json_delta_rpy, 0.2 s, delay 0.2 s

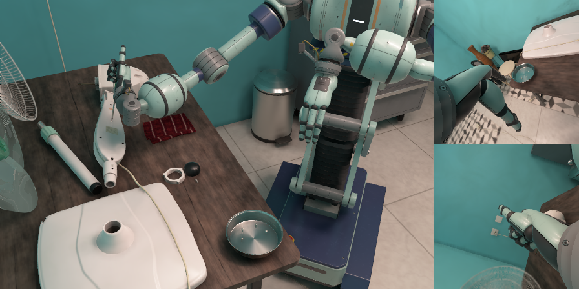R 476 -707 280, -10 -94 32, -99 7 -9, 0, tips 68 94 80, 22 39 60, 5 37 57, -12 34 51. L 517 -42 253, 0 0 -100, -100 0 0, 96, tips 15 12 123, 21 -106 124, 4 -106 125, -13 -107 122. Camera 1496 97 982, -71 -29 -64, -38 93 0

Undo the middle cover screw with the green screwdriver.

{"right": {"position": {"x": 0.1, "y": -0.8, "z": -1.9}}}
